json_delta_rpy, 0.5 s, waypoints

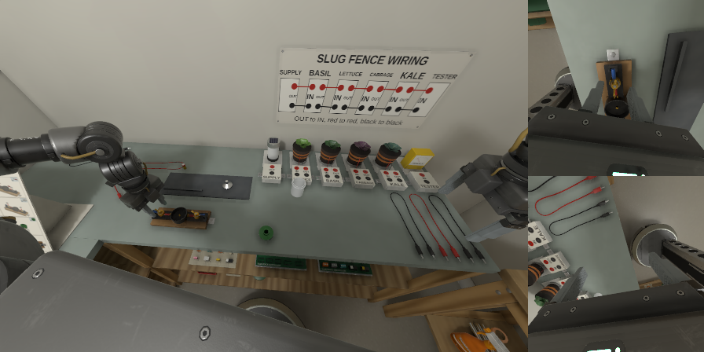R 428 -354 271, 0 0 -100, -100 -7 0, 110. L 355 469 70, 0 0 -100, 99 -13 0, 42. Base. Camera 126 20 616, 64 16 -75, 24 -97 0

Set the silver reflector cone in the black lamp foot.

{"right": {"position": {"x": -0.1, "y": -0.5, "z": -0.1}}, "left": {"position": {"x": 148.4, "y": -131.5, "z": 19.6}, "rotation": {"roll": 0.1, "pitch": 0.1, "yaw": 0.0}, "grip": 0.23}}
